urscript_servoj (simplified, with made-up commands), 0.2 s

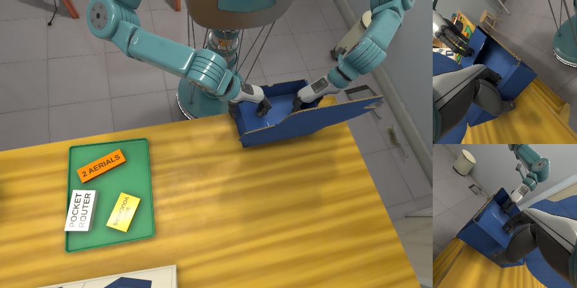R joints 44 34 -45 102 73 -64 -46, 473 -82 892, 19 12 -97, 7 99 14, 61, tips 15 9 124, 21 86 125, 4 84 125. L joints 52 37 -60 100 63 -68 -44, 474 138 843, 22 21 -95, -1 98 21, 22, tips 15 -25 124, 22 -62 124, 3 -63 125. Torso joints 317. Base. Camera 719 -303 1449, -28 19 -94, 23 97 12
right: servoj([0.7694, 0.5899, -0.7912, 1.7788, 1.2691, -1.1184, -0.7988])
right: rq_move(92)
right: set_thumb([0.015, 0.009, 0.124])
right: set_index([0.021, 0.086, 0.125])
right: set_middle([0.004, 0.084, 0.125])
left: servoj([0.9041, 0.6470, -1.0419, 1.7420, 1.1031, -1.1943, -0.7688])
left: rq_move(196)
left: set_thumb([0.015, -0.025, 0.124])
left: set_index([0.022, -0.062, 0.124])
left: set_middle([0.003, -0.063, 0.125])
set_torso([0.317])
set_base([0.000, 0.000, 0.0000])

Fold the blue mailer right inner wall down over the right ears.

right: servoj([0.7959, 0.5743, -0.8406, 1.7575, 1.2145, -1.1471, -0.8390])
right: rq_move(103)
right: set_thumb([0.015, 0.012, 0.124])
right: set_index([0.021, 0.082, 0.125])
right: set_middle([0.004, 0.081, 0.125])
left: servoj([0.9046, 0.6463, -1.0421, 1.7411, 1.1034, -1.1945, -0.7690])
left: rq_move(203)
left: set_thumb([0.015, -0.029, 0.125])
left: set_index([0.021, -0.064, 0.125])
left: set_middle([0.003, -0.065, 0.125])
